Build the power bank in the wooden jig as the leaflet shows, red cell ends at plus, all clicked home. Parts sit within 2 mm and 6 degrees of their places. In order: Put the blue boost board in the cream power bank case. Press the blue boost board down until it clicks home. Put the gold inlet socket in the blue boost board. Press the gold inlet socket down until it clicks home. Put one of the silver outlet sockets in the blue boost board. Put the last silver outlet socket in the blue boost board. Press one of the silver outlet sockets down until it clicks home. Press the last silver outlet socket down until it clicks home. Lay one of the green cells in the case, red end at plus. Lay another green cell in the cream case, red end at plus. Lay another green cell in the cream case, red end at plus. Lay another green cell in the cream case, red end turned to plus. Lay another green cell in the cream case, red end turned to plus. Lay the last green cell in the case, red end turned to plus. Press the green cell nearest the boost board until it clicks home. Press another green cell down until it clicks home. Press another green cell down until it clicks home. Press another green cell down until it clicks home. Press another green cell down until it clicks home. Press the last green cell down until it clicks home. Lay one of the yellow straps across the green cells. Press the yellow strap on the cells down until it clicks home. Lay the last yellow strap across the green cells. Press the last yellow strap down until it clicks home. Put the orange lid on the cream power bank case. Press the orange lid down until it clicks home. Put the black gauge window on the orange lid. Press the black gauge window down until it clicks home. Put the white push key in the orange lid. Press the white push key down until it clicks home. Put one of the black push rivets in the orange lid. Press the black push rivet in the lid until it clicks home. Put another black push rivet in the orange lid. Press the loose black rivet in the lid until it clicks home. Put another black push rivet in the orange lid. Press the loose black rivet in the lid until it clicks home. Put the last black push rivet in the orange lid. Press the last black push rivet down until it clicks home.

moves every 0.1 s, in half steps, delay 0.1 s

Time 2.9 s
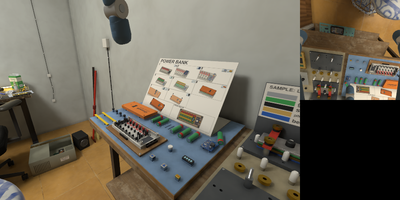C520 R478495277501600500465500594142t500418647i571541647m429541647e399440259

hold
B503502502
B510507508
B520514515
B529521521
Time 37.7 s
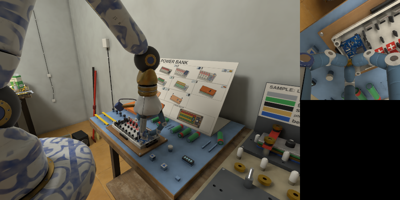C520 R497569361501600500531500595009t500487632i511505632m489505632e443447344

R497502501500502500500
R495506502500506500500
R496508500500508500500
R498510499
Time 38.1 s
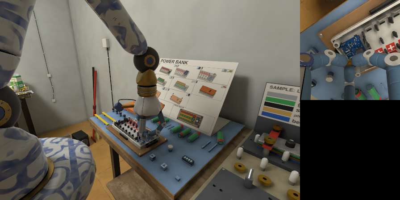C520 R496570362501600499534500594009t500487632i511505632m489505632e443448344

R500512500
hold
R500502500
hold
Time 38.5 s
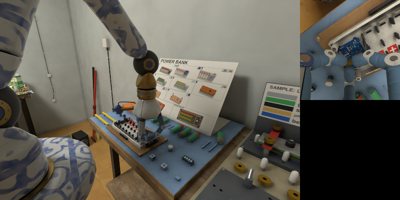C520 R496572362501600500535500594009t500487632i511505632m489505632e444448345

R500500500
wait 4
Ri500499499m501499499
Rt500501500i500499500m501500500
Rt500499500i501501500m499500500
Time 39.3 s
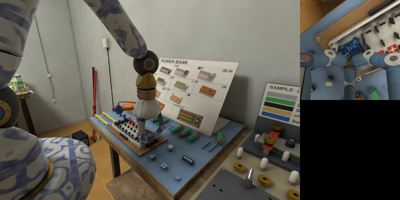C520 R496572362501600500535500594009t500487632i511505632m489505632e444448345

Rm499501500
hold
hold
hold
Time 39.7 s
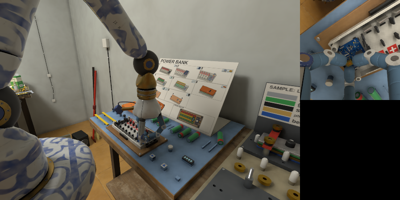C520 R496572362501600500535500594011t500486632i512506632m488506632e444448345

Rt500504501i497499501m504499500
R500498500
Rt500504500
Rt500500498i498498497m502498497
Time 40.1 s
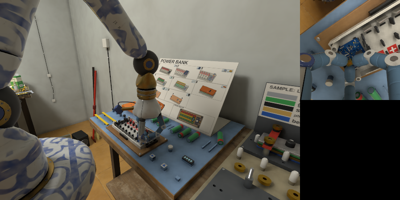C520 R496572362501600500535500594009t500488633i511506633m489506633e444448345

Rt500502498i496498497m504497497
Rt500503498
Rm504498499
hold
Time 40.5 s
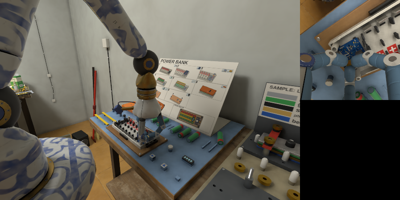C520 R496572362501600500535500594007t500488633i509505632m490505632e444448345

Ri497498499m504498498
R500498500
R500492500
R508488497
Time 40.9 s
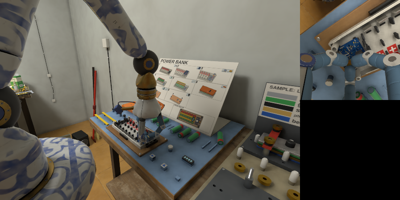C520 R496571362501600499535500594006t500488633i509505633m490506633e444448345

R525486494
R551492488
R582504482
R601512475
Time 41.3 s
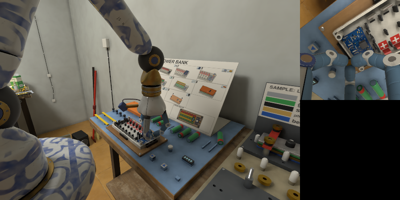C520 R504569360501600499535500594006t500488633i509505633m490506633e449450346

R609516472
R605516475
R596514477503500499500
R576514481
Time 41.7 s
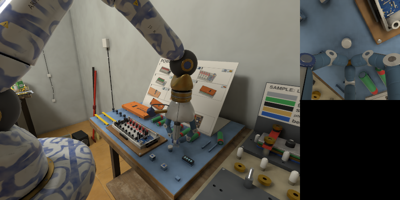C520 R524572355500600499535501594006t500488633i509505633m490506633e462457349

R550518487
R527516494
R512508499
hold
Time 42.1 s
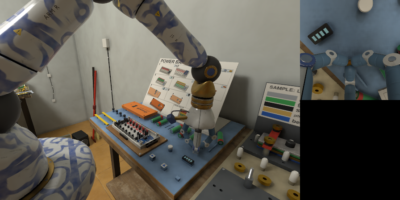C520 R536576352500600500535500594006t500488633i509505633m490506633e471463348

hold
hold
R498502499
R499508497
R499512497i498498499m503497497
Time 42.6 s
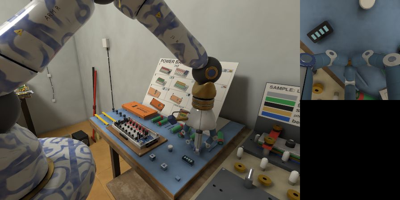C520 R536576352501600500535499594006t500488633i509505633m490506633e471464348

R501510498e502508510
Re500506511
R500500500e501498498
R500500500e501498494
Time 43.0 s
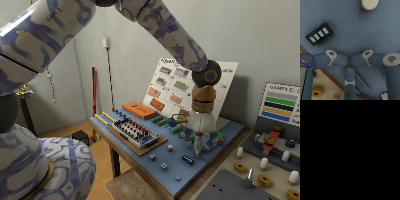C520 R536578352501600500535500594006t500488633i510505633m490505633e472464349

Re501500498
hold
hold
hold
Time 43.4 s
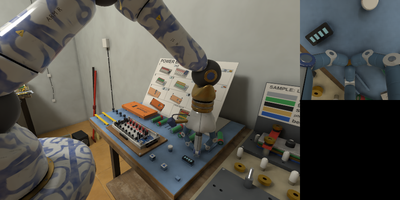C520 R536578352501600500535500594006t500488633i510505633m490505633e472464349

Rt500503498i498499499m502498498
Rt500501500i499500500m501499500
R500498500t500499500i501500500m499500500
Rt500498500i501501500m499501500
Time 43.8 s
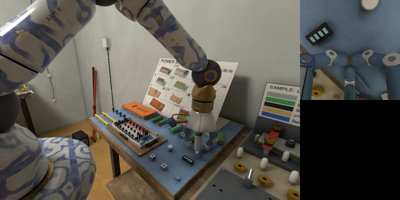C520 R536578352501600500535499594007t500488633i510505633m490505633e472464349

R500500500t500498500i502501500m498501500
Rt500497500i503502500m497502500
Rt500498500
Rm499501500
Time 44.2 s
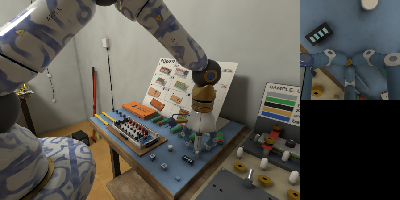C520 R536578352501600500535499594011t500486633i511506633m488506633e472464349

Rt500499500i502502500m498501500
Rt500498500i503502500m497502500
hold
Rt500498499
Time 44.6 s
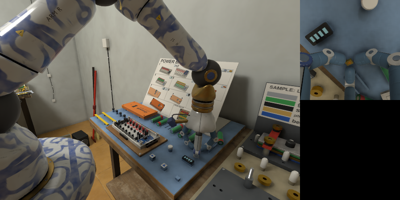C520 R536578352501600500535499594017t500483633i515508633m485508633e472464349

hold
hold
Ri500500499
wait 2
R500492500498482499500
R500486500498462499500
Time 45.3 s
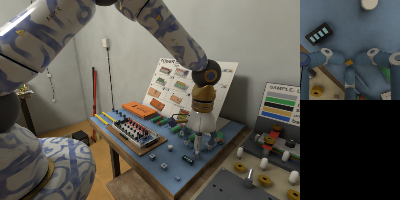C520 R536577352501600500530500595020t500482632i516509632m484509633e472464349

R501488498500448500500
R503494499499440502500
R503498499499434502500
R501500498500434500500
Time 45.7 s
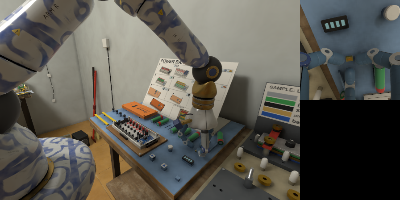C520 R536576352500600499487501599020t500482632i516509632m484509633e473462345

R501498498500434500500
R501498498500438500500
R502498501500448500500
R501498498500460500500
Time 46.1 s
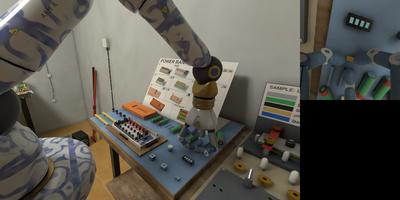C520 R536575351501600499445501584020t500482632i516509632m484509633e474461340

R501498498500478500500
R500500500
hold
hold
R500508500500500500500
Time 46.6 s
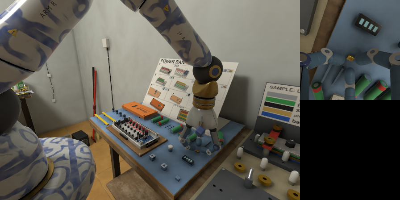C520 R536575351501600499437501578020t500482632i516509632m484509633e474461339

R500516500t500503500i498499500m503499500
R500512500t500505500i496498500m505498500e503506508
Re499502506
Rt500504500i496498500m505497499
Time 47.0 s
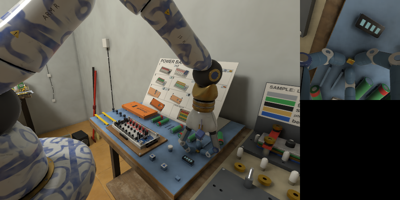C520 R537578351501600499437501578014t500485632i513508632m487508633e475462340

Rt500504500i496498500m504497499
Rt500502500i498499500m501499500
Rt500501499i497498498m503498498
hold
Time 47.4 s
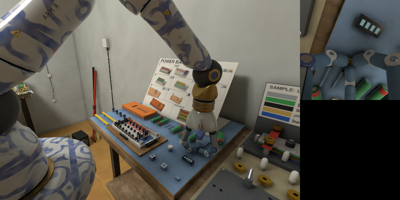C520 R537578351501600499437501578008t500488633i511506633m490506633e475462340

Rt500502499i497498498
hold
hold
R500496500
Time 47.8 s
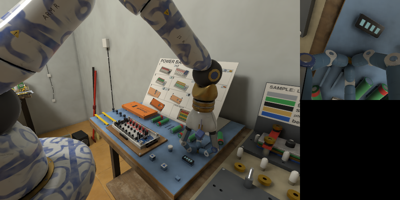C520 R536578351501600499437501578007t500488633i511506633m490506632e475462340

R498488499
R496466500
R485450504498498499500t500502498m504498498
R448458514494498495500
